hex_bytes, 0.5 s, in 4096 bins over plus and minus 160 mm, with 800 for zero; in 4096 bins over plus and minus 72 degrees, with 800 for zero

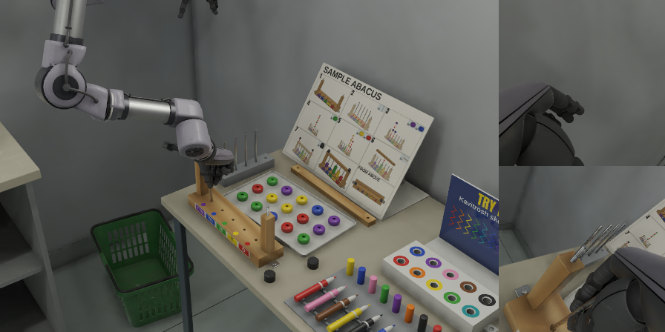R -102 977 1395, 0 100 1, 44 -1 90, 0, tips 16 39 125, 21 55 125, 5 47 119, -11 40 67, -27 37 59. L -174 758 2058, 0 100 0, -93 0 -36, 96, tips 15 12 123, 26 -105 124, 5 -106 125, -16 -106 122, -40 -102 103. Base. Camera 1073, 0 55 83, 100 0 0

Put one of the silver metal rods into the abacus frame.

7FF805848800800800FFD7F37BA806800824817800800800800800800800800800800800800800800800000800800800800800800800800800800800800800800800800800800
